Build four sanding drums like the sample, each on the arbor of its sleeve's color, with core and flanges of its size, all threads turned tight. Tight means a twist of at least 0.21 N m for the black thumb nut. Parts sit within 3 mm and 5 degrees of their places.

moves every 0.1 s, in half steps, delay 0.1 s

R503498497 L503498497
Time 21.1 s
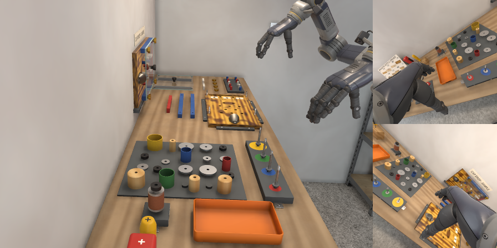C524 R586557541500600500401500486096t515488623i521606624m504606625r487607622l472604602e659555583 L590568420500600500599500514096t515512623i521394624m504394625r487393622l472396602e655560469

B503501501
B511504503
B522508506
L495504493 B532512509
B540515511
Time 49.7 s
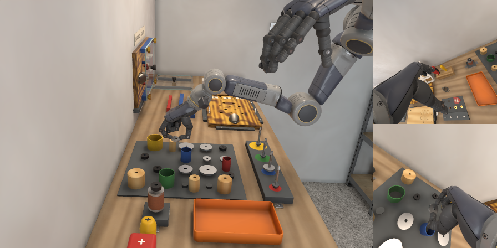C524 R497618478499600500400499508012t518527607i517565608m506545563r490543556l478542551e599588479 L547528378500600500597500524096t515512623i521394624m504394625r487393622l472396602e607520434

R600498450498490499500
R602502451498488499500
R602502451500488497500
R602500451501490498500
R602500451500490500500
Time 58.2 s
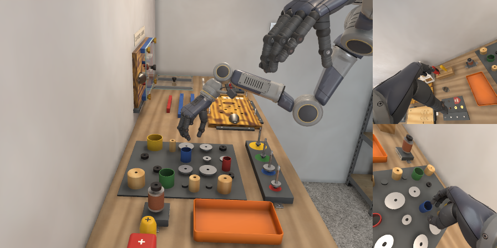C524 R507620493500600500411500455029t515525624i524569625m506569625r490541566l479539559e600589484 L547528378500600500597500524096t515512623i521394624m504394625r487393622l472396602e607520434

R441510547500494503500
R458506533500496503500
R474502520502496501500
R491500508
R499498502
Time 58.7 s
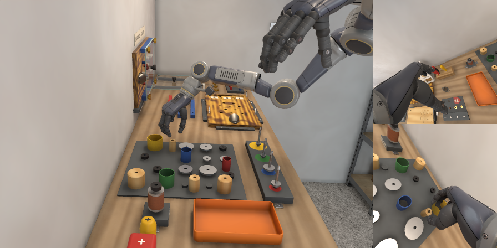C524 R492623504500600500414500449033t515523624i524571625m506571625r490541566l479539559e584578492 L547528378500600500597500524096t515512623i521394624m504394625r487393622l472396602e607520434

hold
hold
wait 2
R505498497
R504498495
hold
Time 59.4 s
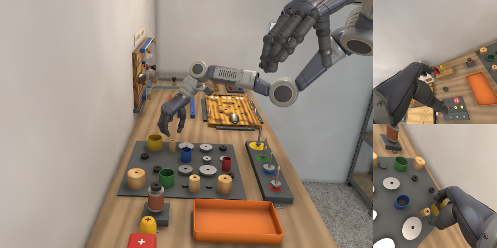C524 R492623505499600500414500449033t515523624i524571625m506571625r490541566l479539559e584578492 L547528378500600500597500524096t515512623i521394624m504394625r487393622l472396602e607520434

hold
hold
R503512500
R503528500
R503540500
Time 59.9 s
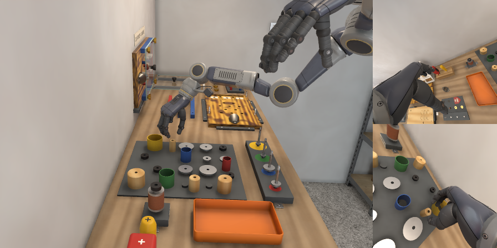C524 R492625504500600500414500449033t515523624i524571625m506571625r490541566l479539559e584578492 L547528378500600500597500524096t515512623i521394624m504394625r487393622l472396602e607520434

R501542498
R501532498
R501518498
R504506498
R504500498
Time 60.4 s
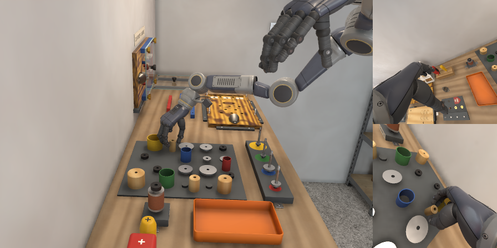C524 R491634504500600500414500449033t515523624i524571625m506571625r490541566l479539559e584578492 L547528378500600500597500524096t515512623i521394624m504394625r487393622l472396602e607520434

hold
hold
Rt500504500i500496500m500496500
R501496498t500511500i500489500m500489500
R503494500t500505499i500498499m500498499
R504494498t500502500i500498500m500498500
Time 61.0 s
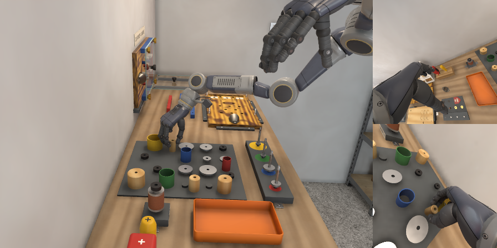C524 R491634504499600500414500449020t515529624i524564626m506564625r490541566l479539559e584578492 L547528378500600500597500524096t515512623i521394624m504394625r487393622l472396602e607520434

Rt500501500i499498500m500499500
Rt501506499i499494500m500495500l500501499
Rt501512497i499492498m500493498r500500497l500500498
Rt501514496i499493498m500493498l501500497
R503494500r500500497l501500497
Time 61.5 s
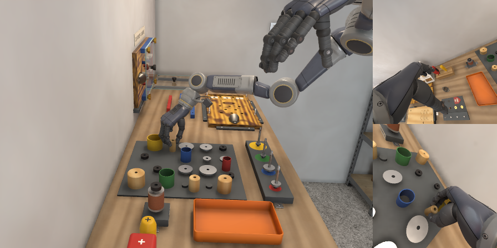C524 R492633504500600500414500449017t515530624i524562625m506563625r490541564l479539558e584578492 L547528378500600500597500524096t515512623i521394624m504394625r487393622l472396602e607520434

R503480500t501514496i499493498m500494498r500500497
R504458498l500500498
R504428495t502513496r499500497l500500498
R509406492
R526402480m500493497r500501497l500501498
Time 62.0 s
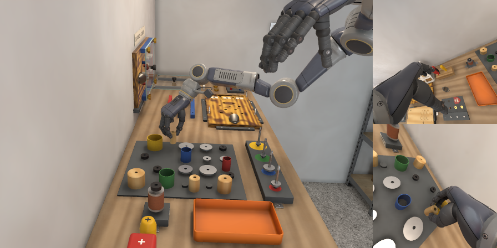C524 R492622504499600500414500449016t515531624i524562625m506563625r490540560l479539554e584578492 L547528378500600500597500524096t515512623i521394624m504394625r487393622l472396602e607520434

R546416466
R566444451
R581470439498498499500r500501498l500501499
R587488434
R587498432
